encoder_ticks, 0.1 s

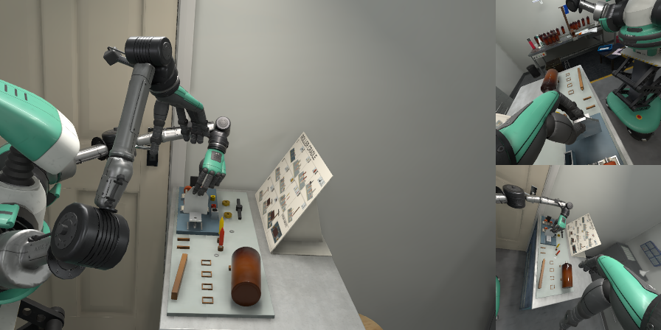R joints 140 44 -60 84 -67 109 -168, 404 -169 1305, 0 -1 -100, 70 71 -1, 96, tips 15 -12 123, 21 106 124, 4 106 125, -13 107 122, -28 104 102. L joints 108 38 -81 43 128 -114 -70, 555 278 994, -34 -2 -94, 8 100 -5, 0, tips 14 -38 124, 23 -52 125, 6 -53 125, -10 -43 56, -22 -42 50. Torso joints 169. Base. Camera 260 -1162 1648, 28 89 -35, 96 -26 10
3635,2551,1370,3003,1282,3285,140,96,15,-12,123,21,106,124,4,106,125,-13,107,122,-28,104,102,3279,2483,1123,2534,3508,751,1249,0,14,-38,124,23,-52,125,6,-53,125,-10,-43,56,-22,-42,50,169,0,0,2048

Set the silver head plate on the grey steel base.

3635,2551,1370,3003,1282,3285,140,96,15,-12,123,21,106,124,4,106,125,-13,107,122,-28,104,102,3274,2488,1124,2543,3507,756,1249,0,20,-79,101,18,-30,113,4,-33,113,-10,-43,56,-21,-42,50,169,0,0,2048
